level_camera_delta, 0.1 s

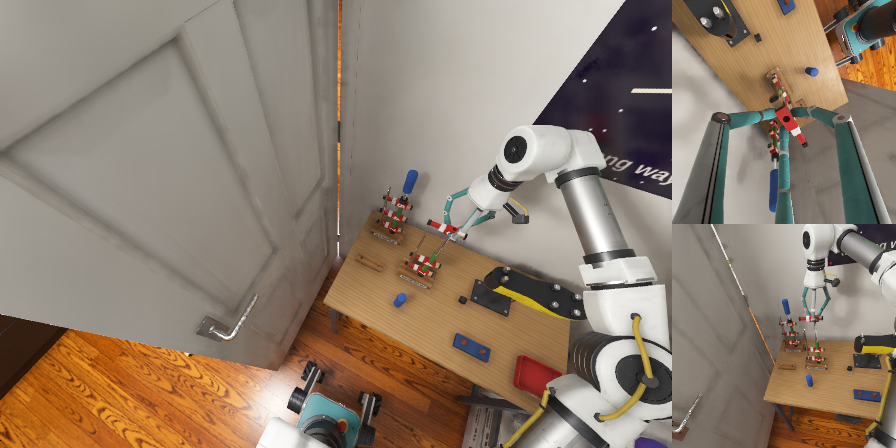R 311 632 357, -11 99 1, -99 -11 -3, 22, tips 0 -18 200, 15 8 200, -15 8 199. Base. Camera 986, 0 86 51, 100 1 0

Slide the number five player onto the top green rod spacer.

R501507500500500500486t500504499i492495497m504499499
